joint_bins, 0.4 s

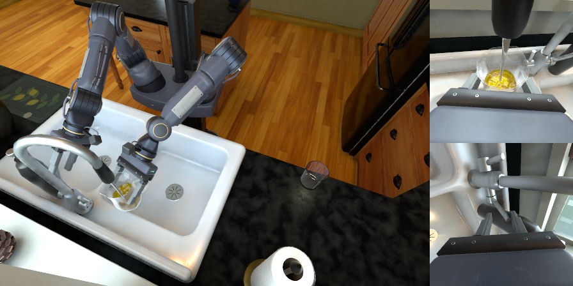R joints -43 52 -38 70 -33 35 143, 703 -91 163, 71 -25 -66, 66 -11 74, 42. L joints 10 42 27 83 100 -14 44, 715 118 141, 80 -28 -53, -33 -94 0, 79. Torso joints 517. Camera 908 455 779, -57 -15 -81, -28 96 2

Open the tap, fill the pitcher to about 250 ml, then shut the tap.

135 132 132 116 131 132 122 94 128 128 128 128 128 128 128 161 128
